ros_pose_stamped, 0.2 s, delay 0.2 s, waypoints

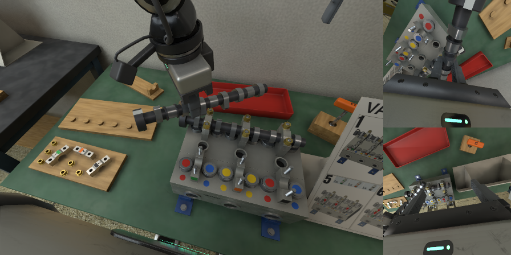R 469 -178 358, 0 0 -100, 0 -100 0, 110. L 344 77 221, 10 -13 -99, 81 59 0, 22. Base. Head 14 53. Camera 112 19 471, 58 15 -80, 25 -97 0
right_pose: {position: {x: 0.4691, y: -0.1782, z: 0.3582}, orientation: {x: 1.000, y: 0.000, z: 0.000, w: 0.000}}
right_gripper: {position: 0.1100}
left_pose: {position: {x: 0.3442, y: 0.0773, z: 0.2206}, orientation: {x: 0.454, y: 0.887, z: -0.035, w: 0.072}}
left_gripper: {position: 0.0217}
base: {forward: 0.0000, left: 0.0000, turn_left: 0.000}
head: {pan: 0.252, tilt: 0.931}

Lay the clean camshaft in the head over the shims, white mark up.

right_pose: {position: {x: 0.4685, y: -0.1782, z: 0.3587}, orientation: {x: 1.000, y: 0.000, z: 0.000, w: 0.000}}
left_pose: {position: {x: 0.3023, y: 0.0370, z: 0.2308}, orientation: {x: 0.580, y: 0.810, z: -0.050, w: 0.071}}
left_gripper: {position: 0.0000}
base: {forward: -0.0005, left: 0.0000, turn_left: 0.000}
